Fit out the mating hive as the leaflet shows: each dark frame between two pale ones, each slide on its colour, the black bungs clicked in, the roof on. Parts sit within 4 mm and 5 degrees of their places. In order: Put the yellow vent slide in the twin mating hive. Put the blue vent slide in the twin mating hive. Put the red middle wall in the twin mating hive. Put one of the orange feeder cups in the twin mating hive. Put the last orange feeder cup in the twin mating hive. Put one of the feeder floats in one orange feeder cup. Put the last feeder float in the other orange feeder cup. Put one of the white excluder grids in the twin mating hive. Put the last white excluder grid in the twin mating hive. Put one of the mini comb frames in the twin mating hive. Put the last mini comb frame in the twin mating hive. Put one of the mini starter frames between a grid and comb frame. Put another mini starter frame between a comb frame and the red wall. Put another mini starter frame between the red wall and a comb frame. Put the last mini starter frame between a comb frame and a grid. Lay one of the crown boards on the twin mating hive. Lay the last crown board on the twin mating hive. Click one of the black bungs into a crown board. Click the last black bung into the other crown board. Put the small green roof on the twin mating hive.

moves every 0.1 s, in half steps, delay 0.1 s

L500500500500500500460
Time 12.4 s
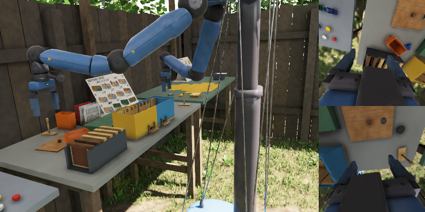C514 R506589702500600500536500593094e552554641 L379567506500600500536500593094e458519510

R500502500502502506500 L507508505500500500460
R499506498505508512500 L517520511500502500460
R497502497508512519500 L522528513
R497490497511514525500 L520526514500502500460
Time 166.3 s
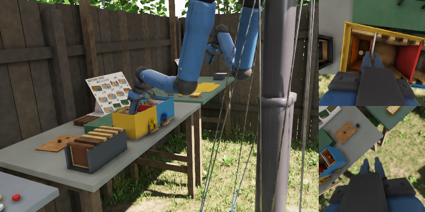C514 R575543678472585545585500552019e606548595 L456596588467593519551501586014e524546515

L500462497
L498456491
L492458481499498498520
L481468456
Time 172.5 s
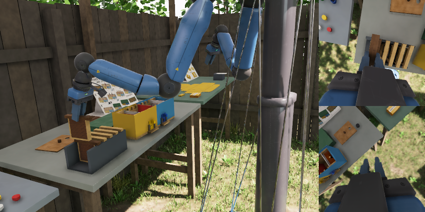C514 R575543678472585545585500552019e606548595 L414571495471595513542501591019e506543491

L537458587
L540474594502502499500
L543484597502504499500
L543490597500504500500
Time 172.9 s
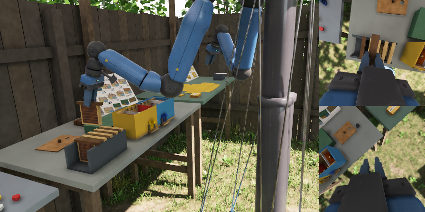C514 R575543678472585545585500552019e606548595 L422563514472595513543501590019e508544497

L543496597500504500500
L543500597
L543500597502504499500
L543502600
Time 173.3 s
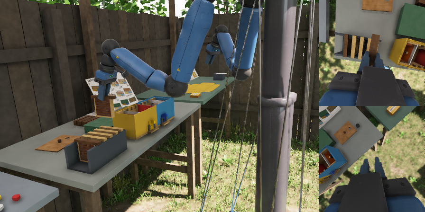C514 R575543678472585545585500552019e606548595 L432562536472595513545501589019e513546503

L543502600500504500500
L543502597
L543504597502504499500
L543504597502504499500
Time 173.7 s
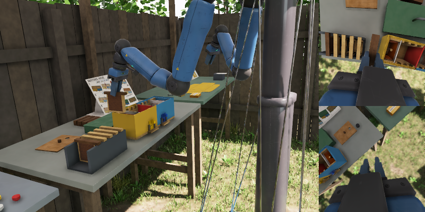C514 R575543678472585545585500552019e606548595 L442563558472595514547501588019e516546509

L543502597501504502500
L543502597
L543502597502504499500
L541500599
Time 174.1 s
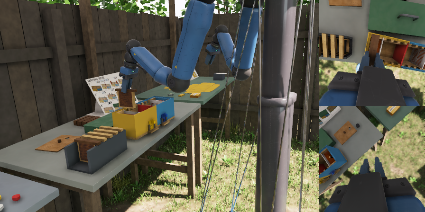C514 R575543678472585545585500552019e606548595 L452564579472595514549501587019e517544518

L542504596
L539508590
L530516566
L519522541
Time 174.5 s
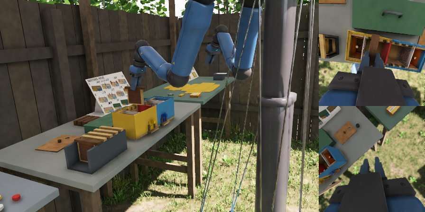C514 R575543678472585545585500552019e606548595 L461565600473595515550501587019e517540528

L510516518
L503504503
hold
hold
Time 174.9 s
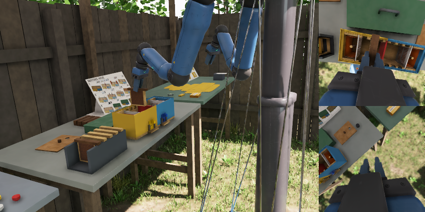C514 R575543678472585545585500552019e606548595 L463568603473595515550500587019e518540530

hold
hold
hold
hold
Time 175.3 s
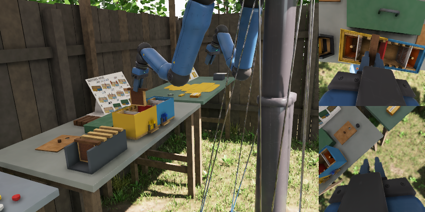C514 R575543678472585545585500552019e606548595 L463568603473595515550500587019e518540530

hold
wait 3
L502512499500502500500
L503524497
L503540497
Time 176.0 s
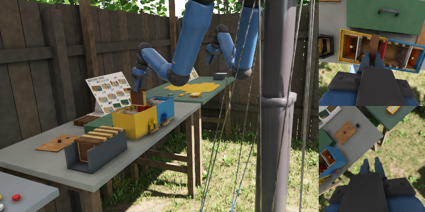C514 R575543678472585545585500552019e606548595 L463569603473595515551500586019e518540530

L502554499
L502562499
L502562499499502498500
L503558497496502495500
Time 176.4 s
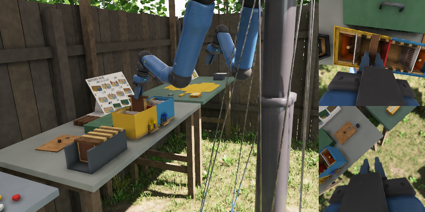C514 R575543678472585545585500552019e606548595 L463580603473595515551500586019e520541527

L503548497496500495500
L502534499499500496500
L502524499
L500516500499500498500
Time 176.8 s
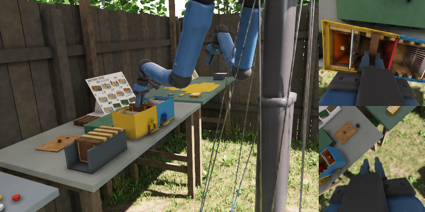C514 R575543678472585545585500552019e606548595 L464591602477596513551501586019e520542527

L498512501
L497508503
L493506504
L494508502503500503500
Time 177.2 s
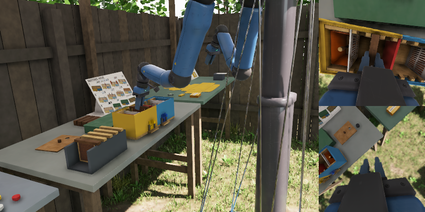C514 R575543678472585545585500552019e606548595 L463594603477597513551501586019e519541528

L496510501505500506500
L498514501504500507500
L500514500
L500512500501500502500
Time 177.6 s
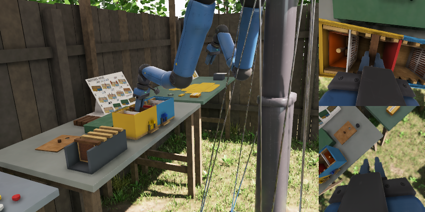C514 R576543678472585545585500552019e606548595 L463597603474595515551501586019e520542526

L500508500
L502504499
hold
hold
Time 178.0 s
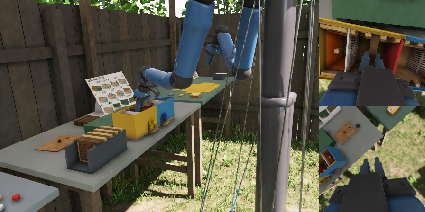C514 R575543678472585545585500552019e606548595 L463598603473595516551500586019e521542526

hold
L500502500500500500510
L500502500500500500507
hold
hold
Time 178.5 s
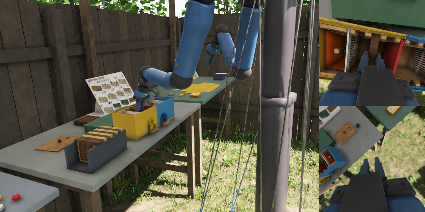C514 R575543678472585545585500552019e606548595 L463599603473595516551500586026e521542526

hold
hold
L500478500
L500458497
L498448494
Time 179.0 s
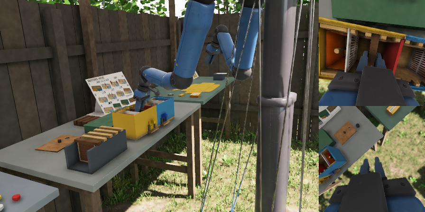C514 R575543678472585545585500552019e606548595 L463597603473595516551500586026e521542526

L494448487500500500508
L482458460
L470474431
L462486412500498500500
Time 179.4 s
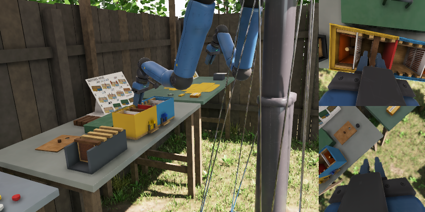C514 R576543678472585545585500552019e606548595 L461586599473595516552500586027e521543524

L458490404
L456494401498496501500
L456496401
L456498401500496500500
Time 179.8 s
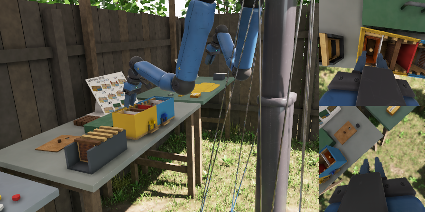C514 R575543678472585545585500552019e606548595 L452584578473595516550500587034e522546513

L456498401499496498500
L456498401499496498500
L457500400498496501500
L457502400498496501500
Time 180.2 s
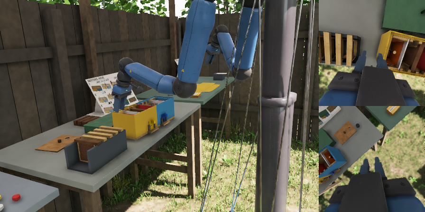C514 R575543678472585545585500552019e606548595 L442584557473595515548500588034e522548506

L456502401500496500500
L456502401500496500500
L456504401498496501500
L457506403498496501500
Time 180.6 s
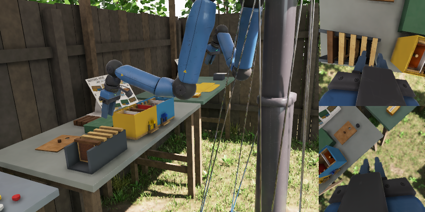C514 R575543678472585545585500552019e606548595 L432584535472595514545500589034e521548501

L457506403500496500500
L457510403
L460514406498498501500
L466518426
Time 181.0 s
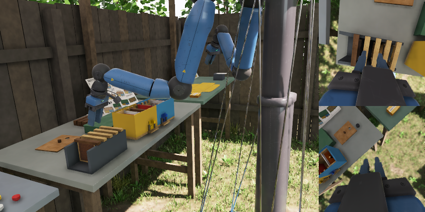C514 R575543678472585545585500552019e606548595 L422586513472595514543499590034e516547496

L479522450
L491514477
hold
L501500502
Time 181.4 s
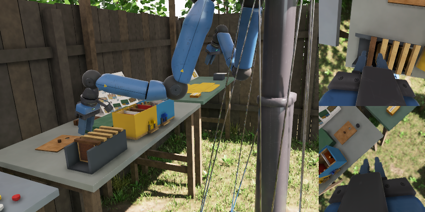C514 R575543678472585545585500552019e606548595 L416590501472595514543500590034e512546494

hold
hold
hold
hold
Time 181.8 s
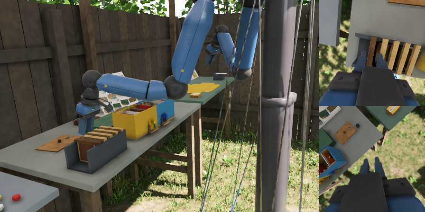C514 R575543678472585545585500552019e606548595 L417590502471595513543500590034e512546494

L502518499
L502538499
L503546500
L502542499
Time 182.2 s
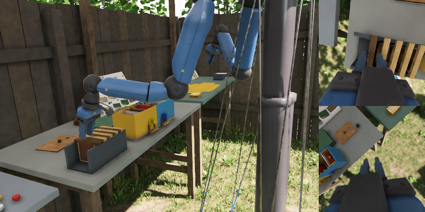C514 R575543678472585545585500552019e606548595 L417595502472595513543500590034e513546494

L502532499
L502522499
L500512500
hold
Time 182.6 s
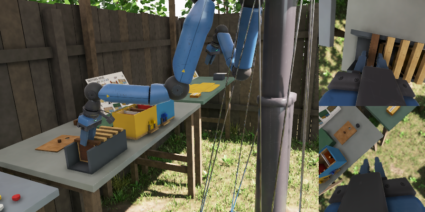C514 R575543678472585545585500552019e606548595 L417602501472595513543500590034e514546494

L500498500
L500498500502500499466
hold
hold
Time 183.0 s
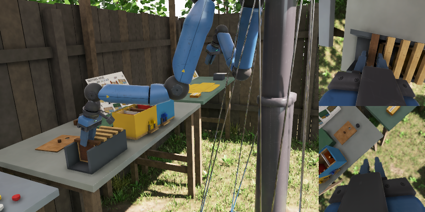C514 R575543678472585545585500552019e606548595 L417602502472595514543500590034e513546494

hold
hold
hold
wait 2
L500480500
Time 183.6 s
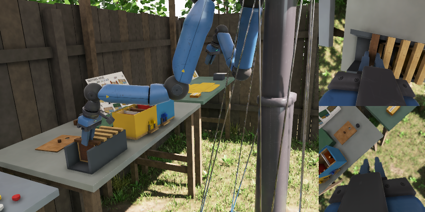C514 R575543678472585545585500552019e606548595 L417602501472595514543499590019e513546493

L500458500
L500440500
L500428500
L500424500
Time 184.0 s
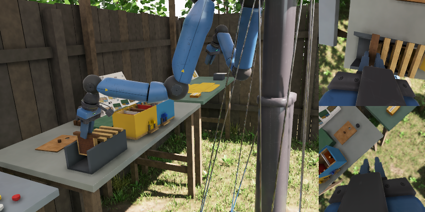C514 R575543678472585545585500552019e606548595 L417592501472595514543500590020e513546493

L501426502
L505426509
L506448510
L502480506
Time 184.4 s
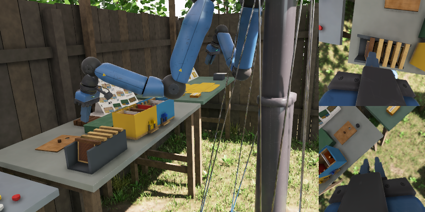C514 R575543678472585545585500552019e606548595 L417576503472595514543500590000e510545494

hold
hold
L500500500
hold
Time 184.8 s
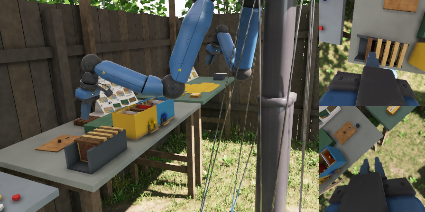C514 R575543678472585545585500552019e606548595 L418575503472595514543500590000e510545494

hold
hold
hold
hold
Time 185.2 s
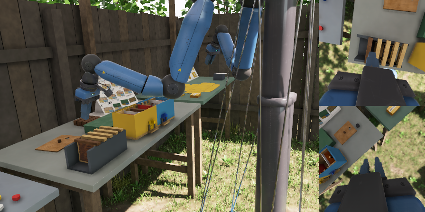C514 R575543678472585545585500552019e606548595 L418575503472595514543500590000e510545494

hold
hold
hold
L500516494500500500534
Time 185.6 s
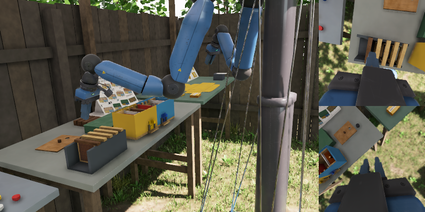C514 R575543678472585545585500552019e606548595 L418575503472595514543499590000e510545494

L499536490500502500500
L498552488
L498556488498502501500
L499548490498502501500
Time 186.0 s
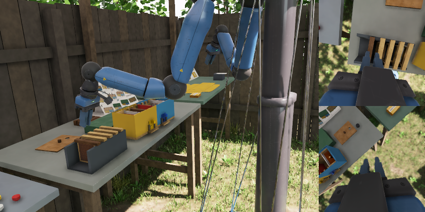C514 R575543678472585545585500552019e606548595 L417584501472595514544499590022e511546493

L500534494
L502518499
hold
hold
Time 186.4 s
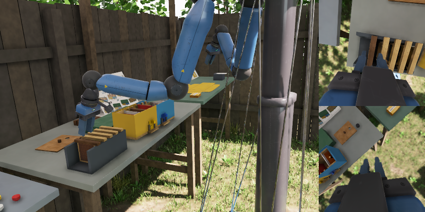C514 R575543678472585545585500552019e606548595 L417590500472595514545500590034e513546493

hold
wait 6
L498518501
L498538501
L500544500
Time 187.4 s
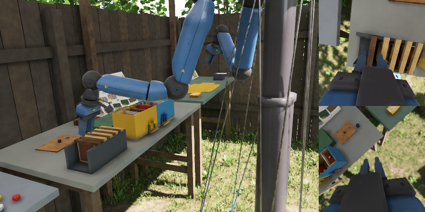C514 R575543678472585545585500552019e606548595 L417592500472595514545500590034e513546493

L500542500
L500532500
L500522500
L500510500
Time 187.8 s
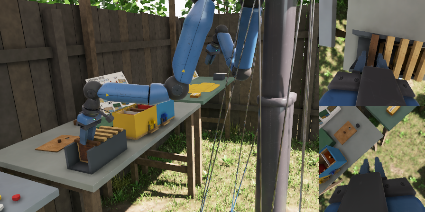C514 R575543678472585545585500552019e606548595 L417601500472595514545500589034e513546493

L500502500
hold
L500500500500500500466
hold
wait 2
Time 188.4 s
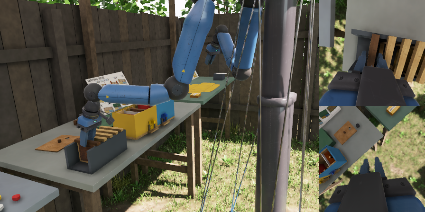C514 R575543678472585545585500552019e606548595 L417602500472595514545500589034e513546493

hold
hold
hold
hold
L502478499
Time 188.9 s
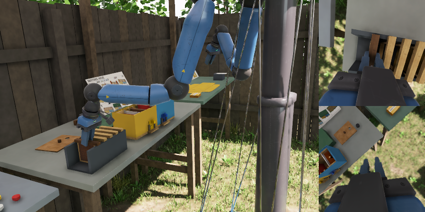C514 R575543678472585545585500552019e606548595 L417602500472595514545500589019e513546493

L502456499
L500440500
L500430500
L500426500
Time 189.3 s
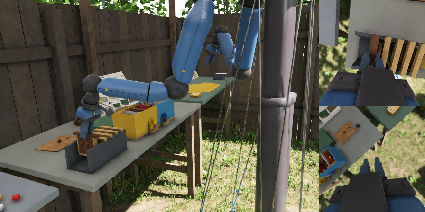C514 R575543678472585545585500552019e606548595 L417592500472595514544500590019e513546493

L501424502
L505424509
L509424523
L520432546
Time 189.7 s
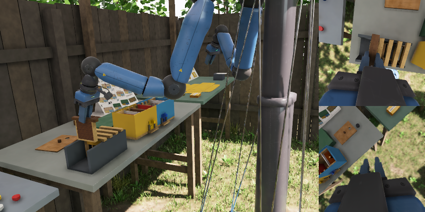C514 R575543678472585545585500552019e606548595 L418575502472595514544500590019e510545493

L532444569
L541460586
L543472594
L544482596502502499500
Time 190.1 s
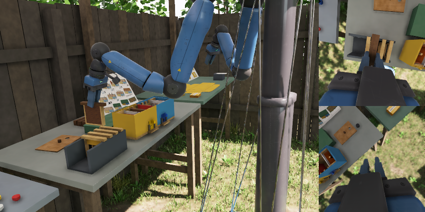C514 R575543678472585545585500552019e606548595 L425564517472595513544501590019e511545498

L544490596
L544494596502502499500
L544496596500504500500
L546498598
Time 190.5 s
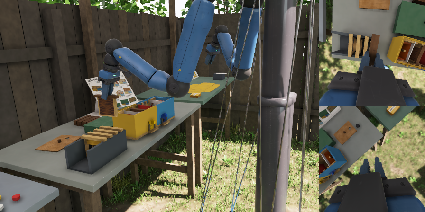C514 R575543678472585545585500552019e606548595 L436562539472595514546500589019e515546503

L546498598
L544500596502502499500
L546502598
L544502596500502500500
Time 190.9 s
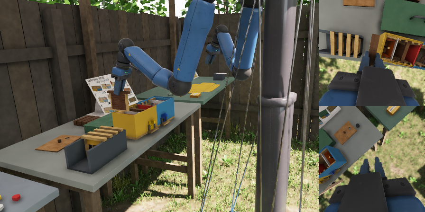C514 R575543678472585545585500552019e606548595 L446562560473595514547500588019e518546510

L544502596500504500500
L544502596
L546502598503502500500
L546500598503502500500
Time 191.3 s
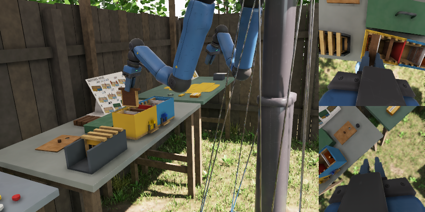C514 R575543678472585545585500552019e606548595 L456563581473595514548501588019e518544518

L547502596502504499500
L544500596
L544500596500502500500
L546500598500502500500
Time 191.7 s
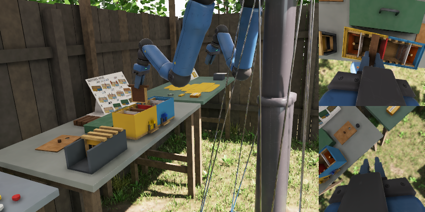C514 R575543678472585545585500552019e606548595 L467563603473595515550500587019e519540529

L544502596
L545504593
L542508587
L533516567
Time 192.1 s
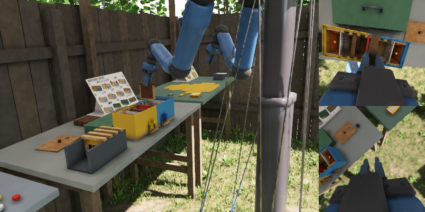C514 R575543678472585545585500552019e606548595 L477564624473595515550501586019e520533543

L519522541
L507516518
hold
hold
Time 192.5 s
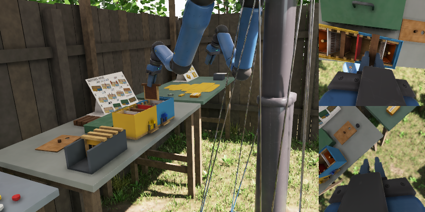C514 R575543678472585545585500552019e606548595 L481568632473595515551500586019e522529549

hold
hold
hold
hold
